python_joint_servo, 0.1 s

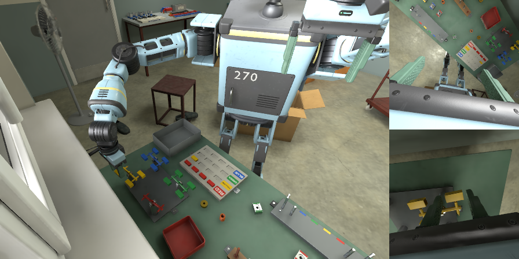R joints 98 55 -115 72 97 -61 40, 503 -468 851, 0 0 -100, -41 -91 0, 47. L joints 134 16 -82 66 -67 115 -122, 474 98 1338, -1 0 -100, 0 -100 0, 110. Torso joints 493. Base. Camera 921 -23 1509, -74 -22 -64, -29 96 1
right.servo_j([1.713, 0.966, -2.008, 1.251, 1.692, -1.073, 0.690])
right.gripper.move(0.047)
left.servo_j([2.331, 0.276, -1.430, 1.161, -1.177, 2.015, -2.129])
left.gripper.move(0.110)
torso.move(0.493)
base.move(0.000, 0.000, 0.000)

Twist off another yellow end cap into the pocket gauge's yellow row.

right.servo_j([1.713, 0.967, -2.007, 1.249, 1.693, -1.074, 0.687])
right.gripper.move(0.007)
